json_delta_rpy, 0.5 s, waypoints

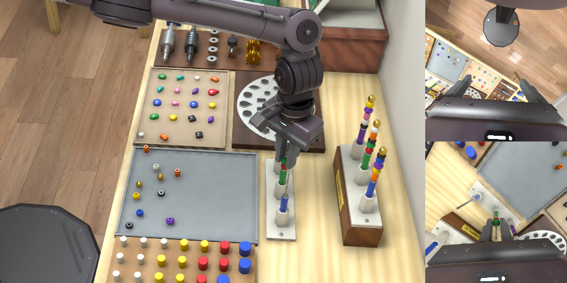R 568 -515 115, 0 0 -100, -34 94 0, 16. L 304 -52 413, 0 0 -100, 0 100 0, 110. Base. Camera 85 -1170 922, 32 65 -69, 90 -43 2

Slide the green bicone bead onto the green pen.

{"right": {"position": {"x": -0.2, "y": 0.0, "z": -0.4}, "rotation": {"roll": 0.0, "pitch": 0.1, "yaw": 0.0}, "grip": 0.28}, "left": {"position": {"x": 0.4, "y": -0.1, "z": -0.1}}}
